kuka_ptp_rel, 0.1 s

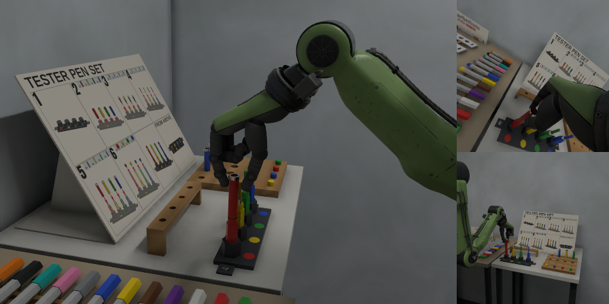R joints -1 2 131 -91 2, 443 -165 982, 3 0 -100, 100 -3 3, 9, tips 16 30 125, 16 62 126, 7 45 72, -10 41 64. Torso joints 812. Camera 269 366 1208, 31 -90 -31, -94 -34 3

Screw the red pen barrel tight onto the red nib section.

GRIP(3.8)
SET_thumb({thumb_x -3.2, thumb_y 2.2, thumb_z 0.1})
SET_index({index_x 3.6, index_y -2.3, index_z 0.1})
